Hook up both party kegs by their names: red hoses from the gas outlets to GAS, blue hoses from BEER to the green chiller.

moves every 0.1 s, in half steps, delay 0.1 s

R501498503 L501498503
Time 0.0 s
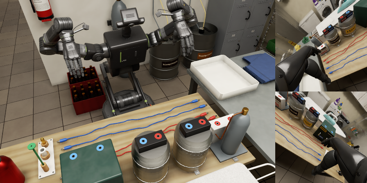C542 R419658473500600500537500407096t515488623i521606624m504606625r487607622l472604602e361658534 L549649498500600500463500593096t515512623i521394624m504394625r487393622l472396602e575642578

E502510
E505532
E509555
E511564
E509551
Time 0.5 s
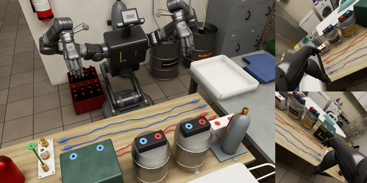C542 R419659473500600500537500407096t515488623i521606624m504606625r487607622l472604602e361658534 L550649498500600500463500593096t515512623i521394624m504394625r487393622l472396602e575642578

hold
hold
hold
hold
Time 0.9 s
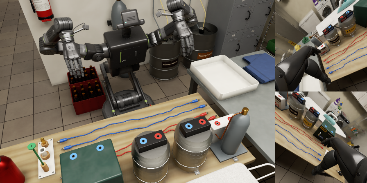C542 R419659473500600500537500407096t515488623i521606624m504606625r487607622l472604602e361658534 L549649498500600500463500593096t515512623i521394624m504394625r487393622l472396602e575642578

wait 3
R500490504e500490506 L500492506
R500478506498500499500e497472518 L499478508498500499500e502500490
R500462511e497450529 L498464510e500494485
R500452511e497434533 L501452509e497484481
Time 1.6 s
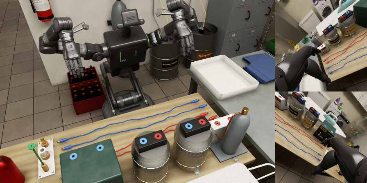C542 R419657473500600500537500407096t515488623i521606624m504606625r487607622l472604602e361656535 L549647498500600500463500593096t515512623i521394624m504394625r487393622l472396602e575641578

R499444508e500422532 L501444507e490470487
R500438504e503416531 L500438504e485464490
R501438503498500499500e505416530 L501440503498500499500e484460491
R502444501e505424526 L501446503e485462494
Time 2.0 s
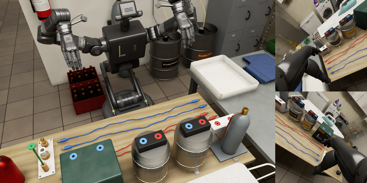C542 R419647475500600500537499407096t515488623i521606624m504606625r487607622l472604602e361642541 L549637500500600499463501593096t515512623i521394624m504394625r487393622l472396602e574636575

R502450501e504432521 L504452501e488462497
R501454503e502438516 L501456503e487464499
R501456503e502440516 L502458501e489462500
R501454503e502438516 L501454503e487462499
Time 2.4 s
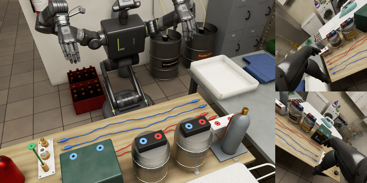C542 R419636475501600499537499407096t515488623i521606624m504606625r487607622l472604602e361625547 L549626499501600499463501593096t515512623i521394624m504394625r487393622l472396602e570627575

R502456501e503438514 L501454503e487462499
R504452501e506436513 L501454503e487460499
R502452501e506438513 L502456501e487460499
R501450503e506438511 L502454501502500501500e486460499
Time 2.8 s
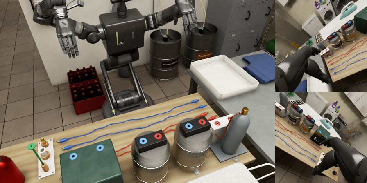C542 R419628474501600499537499407096t515488623i521606624m504606625r487607622l472604602e362613549 L549618499501600499463501593096t515512623i521394624m504394625r487393622l472396602e568620575

R502454501e506440511 L502454501e486462497
R504454501500500500500e506440511 L504456501e488462497
R502456501e507442509 L504456501e490464498
R501456503e505444509 L504456501e490466498
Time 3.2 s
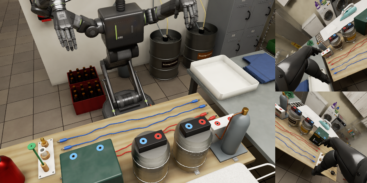C542 R419620474501600499537499407096t515488623i521606624m504606625r487607622l472604602e363604551 L549610499500600500463500593096t515512623i521394624m504394625r487393622l472396602e566614574

R503456503e505444509 L502458501e489466496
R504456501501500503500e506444507 L502458501e490468494
R502460501e504444506 L502462501e492470493
R502468501e502450505 L504470501e495478491
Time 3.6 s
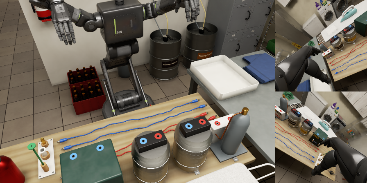C542 R419612474500600500537500407096t515488623i521606624m504606625r487607622l472604602e364594553 L549602498500600500463500593096t515512623i521394624m504394625r487393622l472396602e564607574

R502482501e500468506 L504484501e496494490
R504492501 L504494501e494504487
Le495504491
hold
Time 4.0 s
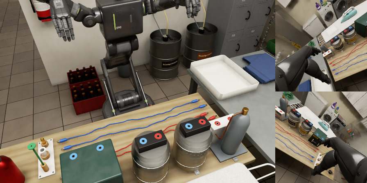C542 R419609473499600500537500407096t515488623i521606624m504606625r487607622l472604602e365587553 L550599498500600500463500593096t515512623i521394624m504394625r487393622l472396602e563606572

L500494504500500500500
hold
hold
B505499500
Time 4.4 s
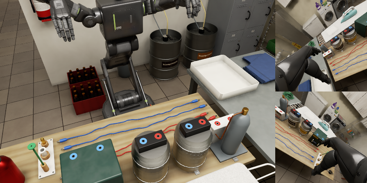C542 R419609473500600500537500407096t515488623i521606624m504606625r487607622l472604602e365587553 L549599498500600500463500593096t515512623i521394624m504394625r487393622l472396602e563606572

B513497499
B525494498
B535492497
B545489496
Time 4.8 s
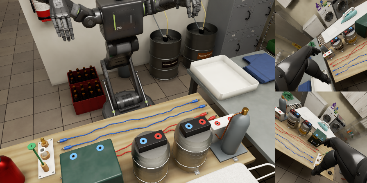C542 R419608470500600499537500407096t515488623i521606624m504606625r487607622l472604602e365587549 L550598495500600499463501593096t515512623i521394624m504394625r487393622l472396602e563606567

L502504490502500501500 B552488495
B556487495
B559486495
B560485495
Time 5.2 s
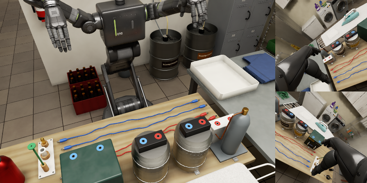C542 R421609448500600500536500407096t515488623i521606624m504606625r487607622l472604602e368587530 L551599471500600500464500593096t515512623i521394624m504394625r487393622l472396602e566606545

B560486495
B557487495
L503498503 B552488496
B546489496
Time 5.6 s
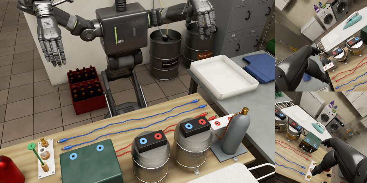C542 R422609424500600500535500406096t515488623i521606624m504606625r487607622l472604602e370587506 L553599445500600500466500594096t515512623i521394624m504394625r487393622l472396602e568606518

B538491497
B527494498
B516496499
hold
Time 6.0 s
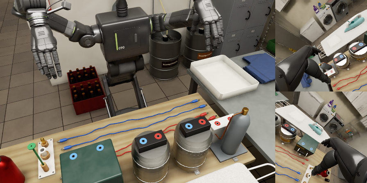C542 R423609407500600500534500406096t515488623i521606624m504606625r487607622l472604602e371587491 L554599427500600501467500594096t515512623i521394624m504394625r487393622l472396602e570606501

hold
hold
hold
hold
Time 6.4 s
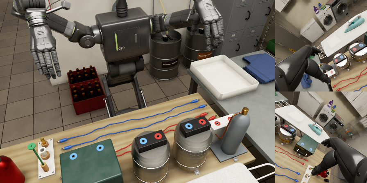C542 R423608408500600500534500406096t515488623i521606624m504606625r487607622l472604602e371587490 L554598428500600500467500594096t515512623i521394624m504394625r487393622l472396602e570605500

hold
hold
hold
hold
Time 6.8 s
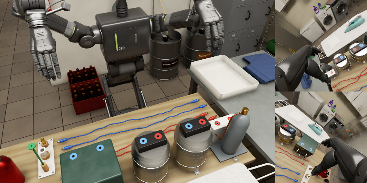C542 R423609406500600500534500406096t515488623i521606624m504606625r487607622l472604602e371587489 L554599426500600500467500594096t515512623i521394624m504394625r487393622l472396602e570606499

hold
R501498503 Lr500504501
Li501500500m501500500r500524499l501512505
Li502500500m502500500r501558481l504543504
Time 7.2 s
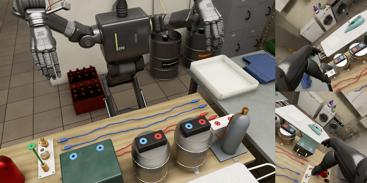C542 R423609407500600500534500406096t515488623i521606624m504606625r487607622l472604602e371587489 L554599426500600500467500594096t515512623i521394624m504394625r487394622l472396602e570606499

Li502500500r502559455l507563480
Lr503538450l506550456
Lr501511468l503522458
Lr501501489l500502476
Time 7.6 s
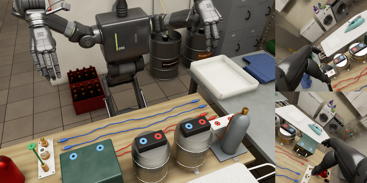C542 R423609407500600500534500406096t515488623i521606624m504606625r487607622l472604602e371587489 L554599426500600500467500594096t515512623i523394624m506394625r490460575l479463575e570605499

hold
Lr500500498l500499497
Rr500497501 Lr500499496l501499498
Ri501500500m501500500r500476499l501488505
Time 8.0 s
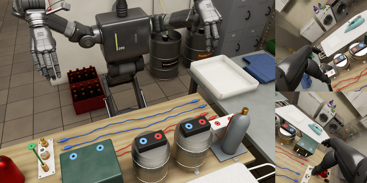C542 R423609407500600500534500406096t515488623i521606624m504606625r487607622l472604602e371587489 L554599426500600500467500594096t515512623i523394624m506394625r490460569l478461561e570605499

Ri502500500m502500500r501442481l505457504 Lr500500498
Ri502500500r502440455l507437480 Lr500500499
Rr502462451l505450456
Rr501489468l503478458
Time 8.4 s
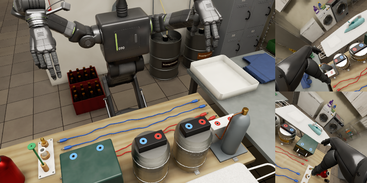C542 R423609407500600500534500406096t515488623i523605624m506606625r489543591l478548596e371587489 L554599426500600500467500594096t515512623i523394624m506394625r490460567l479461560e570605499

hold
Rr501500497l500502493
Rr501500498l500501496
R502496505501502498500r501500498
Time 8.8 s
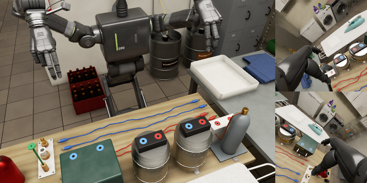C542 R423609407500600500534500406096t515488623i523606624m506606625r490539570l478539562e371587489 L554599426500600500467500594096t515512623i523394624m506394625r490460566l479461560e570605499

R504496506501504492500r500501496
R507496509503506484500
R509496510504508476500e488506509
R512494513507512468500e485508514
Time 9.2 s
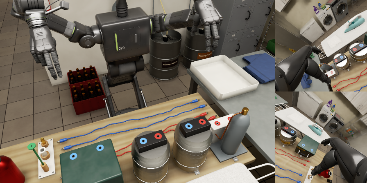C542 R424609407508600502530499405096t515488623i523606624m506606625r490540566l479539560e370588490 L554599426500600500467500594096t515512623i523394624m506394625r490460566l479461560e570606499

R516490516510516459500e479512516
R519486517514520450500e473518516
R519482517518522443500e472520518
R521476520521526435500e469524521
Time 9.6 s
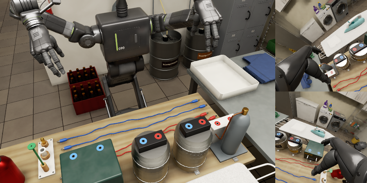C542 R428607410534594506520499402096t515488623i523606624m506606625r490540566l479539560e367590492 L554599426500600500467500594096t515512623i523394624m506394625r490460566l479461560e570605499

R521468520528528427500e467530522
R519460519532528420500e463534521
R515452518539528414500e463538521
R509446516545528408500e461544520
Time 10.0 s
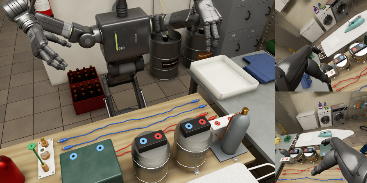C542 R433598413580558512503515401096t515488623i523606624m506606625r490540566l479539560e359597497 L554599426500600500467500594096t515512623i523394624m506394625r490460566l479461560e570605499

R500440513554528400500e464548519
R489434507563524395500e465554515
R478434501573520390500e466560511
R468438493580514386500e468564508
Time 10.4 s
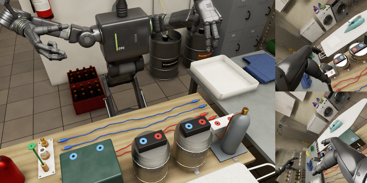C542 R433586414600500507506545411096t515488623i523606624m506606625r490540566l479539560e354604500 L554599426500600500467500594096t515512623i523394624m506394625r490460566l479461560e570606499

R459446485588508383500e471566505
R449458476596500379500e475570500
R447476469602492379500e479572493
R452496462607482379500e484574486
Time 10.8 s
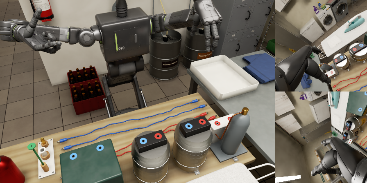C542 R421574409564427475558567453096t515488623i523606624m506606625r490540566l479539560e347619500 L554599426500600500467500594096t515512623i523394624m506394625r490460566l479461560e570606499

R462518457611474378500
R476540453617464378500
R498558453618456381500
R524572457618454387500
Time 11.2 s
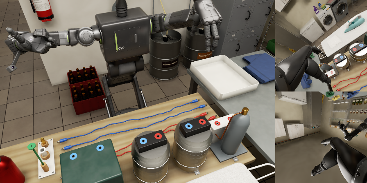C542 R414579399518430431597525501096t515488623i523606624m506606625r490540566l479539560e346629498 L554599426500600500467500594096t515512623i523394624m506394625r490460566l479461560e570606499

R546584459618456395500
R563590465615464409500
R573588473608472422500e530560440
R579586487601478436500e533546444
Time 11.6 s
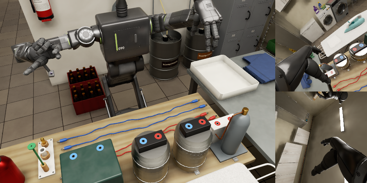C542 R422597390512489401585450516096t515488623i523606624m506606625r490540566l479539560e348642489 L554599426500600500467500594096t515512623i523394624m506394625r490460566l479461560e570606499

R566588498594490450500e525534458
R540590501585502469500e519518471
R508590503577514485500e510502484
R487590508570520493500e501494496
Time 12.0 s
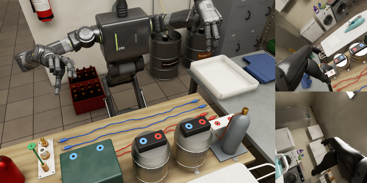C542 R433619389520548415565428475096t515488623i523606624m506606625r490540566l479539560e354649480 L554599426500600500467500594096t515512623i523394624m506394625r490460566l479461560e570606499

R478586515566524498500e501492496
R475580523562524499500
R475576529559524502500
R475570536554524502500
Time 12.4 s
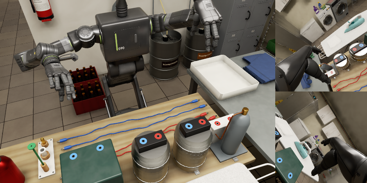C542 R429635392511576436558442442096t515488623i523606624m506606625r490540566l479539560e354648479 L554599426500600500467500594096t515512623i523394624m506394625r490460566l479461560e570605499

R475562540549524505500
R475554542545524505500
R475546542540524506500
R475540542536522506500
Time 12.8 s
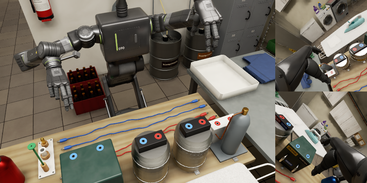C542 R423648400501593462548466419096t515488623i523606624m506606625r490540566l479539560e354647479 L554599426500600500467500594096t515512623i523394624m506394625r490460566l479461560e570606499

R478532539532520507500e501490498
R478526537530516506500e501492498
R482520534523514506500e500494500
R484516528520512505500e501500498
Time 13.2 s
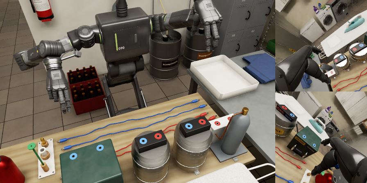C542 R418655408494598482538486409096t515488623i523606624m506606625r490540566l479539560e354646479 L554599426500600500467500594096t515512623i523394624m506394625r490460566l479461560e570605499

R488510523515510505500e501498498 L501498503
R491508518511508504500
R497504514508506503500
hold
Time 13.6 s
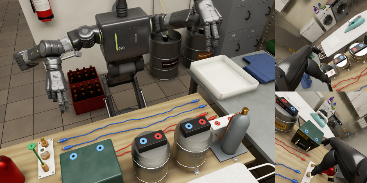C542 R416657412491599493532496405096t515488623i523606624m506606625r490540566l479539560e354646479 L554599426500600500467500594096t515512623i523394624m506394625r490460566l479461560e570605499

hold
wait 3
R501494503
R502494505
hold
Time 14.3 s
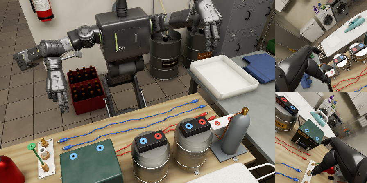C542 R415657413490599493531496405096t515488623i523606624m506606625r490540566l479539560e355646478 L554599426500600500467500594096t515512623i523394624m506394625r490460566l479461560e570606499

hold
hold
R499510502t500503501i500494501m500497500 L505516517t500497501i501506501m500503500e524512511
R499524502497500501500t500509501i500488501m500491500 L508538532499498497500t500491501i501512501m500509500e549524524
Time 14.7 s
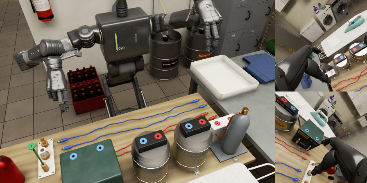C542 R416658413491599493531496405096t515488623i523604625m506606625r490540566l479539560e355646478 L554599427500600500467500594096t515512623i523396625m506394625r490460566l479461560e571606500

R499536502t500512501i501486501m500488500 L515566554499498496500t500488501i500514501m500512500e579534547
R499540502497500503500t500511500i501488500m500488500 L518582570500498494500t500489500i500512500m500512500e589532565
R497550501t500511500i500489500m500488500 L520596577500498494500t500489500i500511500m500512500e592530581
R496560501497500503500t500513500i500489500m500488500 L517600578500496494500t500487500i500511500m500512500e579532577
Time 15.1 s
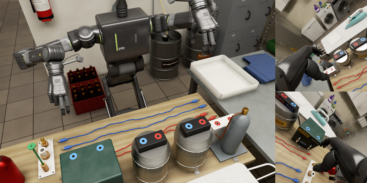C542 R415664412489599492531495405075t515501624i524589626m506593625r490540566l479539560e353646481 L556612436504600500465502594075t515499624i524411626m506407625r490460566l479461560e582611507

R494568500497500503500t500514500i500488500m500488500 L515602577499496496500t500486500i500511500m500512500
R492568497497500503500t500512500i500488500m501488500 L513598577499498496500t500488500i500512500m500512500
R495566496497498503500t500510500i500489500m501488500 L516598574500498494500t500490500i500511500m500512500
R496566494497498503500t500509500i500494500m500490500 L520598569500498494500t500491500i500506500m500510500
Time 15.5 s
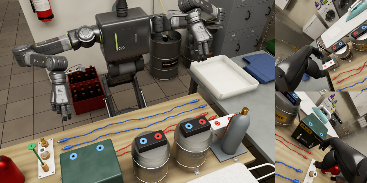C542 R414677412487599490532495405044t515516624i524574626m506577625r490540566l479539560e350644486 L559631450508600499463504593044t515484624i524426626m506423625r490460566l479461560e596619521

R494566492497500503500t500504500i500497500m500495500 L525600562500496494500t500496500i500503500m500505500
R493566491497500503500t500503500m500497500 L528602554500496494500t500497500m500503500
R493568489497500503500i500498500e497504501 L532604541500498494500i500503500e529546563
R493566489497500503500t501511497i499494498m500494498r500500498l500500498e503512499 L536604530500498494500t501489497i499507498m500506498r500500498l500500498
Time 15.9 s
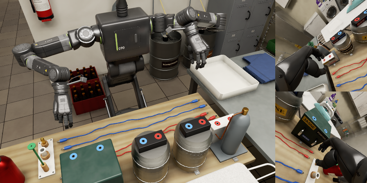C542 R412691410485598488533494406032t515522624i524569626m507570625r490540566l479539560e349645488 L564651462513599498461506592032t515478624i524431626m506430625r490460566l479461560e604630533

R494564487497500503500t500502500i500499500m500499500r499500500l500500499 L542608519500498494500t500498500i500501500m500501500r500500499l499500500
R492566487499500504500i500502500m500501500r500500501 L545612510500496494500i500498500m501499500l500500501
R493564483497500503500r500500501 L548612502500496494500r500500501l500500501
R493566483497500503500 L550612496
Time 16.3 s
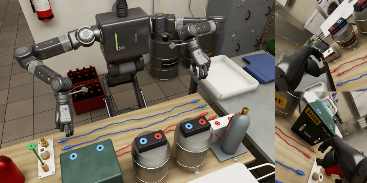C542 R411705407483598487533493406028t515525624i524568625m507569625r490540566l478539559e350649486 L573674465517599499460508591028t515475624i524432625m507432625r490460566l479461560e609641545

R492566480 L552614497500498494500
R492564480 L552614497498498493500
R491564478497500503500 L552614497498496493500
R493562478 L552612497498496495500
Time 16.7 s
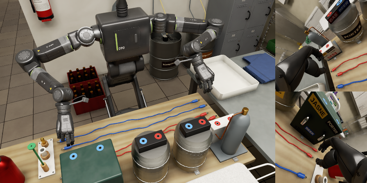C542 R409716404482597486533492406029t515525624i524569625m507569625r490540566l478539559e352653485 L581694464521598499459510591029t515475624i524431625m507431625r490460566l479461560e609647550

R493560478 L552612497498498493500
R492556480499500502500 L554614498498498493500
R494546481 L554612496498498493500
R495536483 L554608498498498495500e494528498
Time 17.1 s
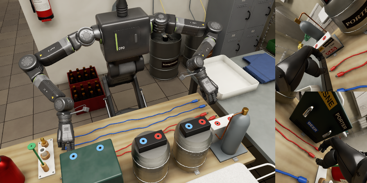C542 R407728399481597485533492406029t515525624i524569625m507569625r490540566l478539559e354659483 L592715464525597499458512590029t515475624i524431625m507431625r490460566l479461560e609654554

R496526488 L546592497499498496500
R497518490 L537568498499498497500
R499512496 L522542499
R499508497 L515522501
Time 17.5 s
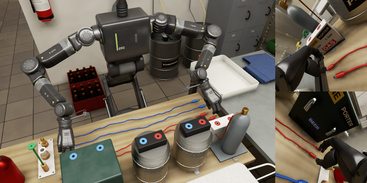C542 R407733397480597485533492406029t515525624i524569625m507569625r490540566l478539559e356663482 L600732463527596499457513589029t515475624i524431625m507431625r490460566l479461560e608659553

L504508499
hold
L500498500
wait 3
R500498500
R499498497
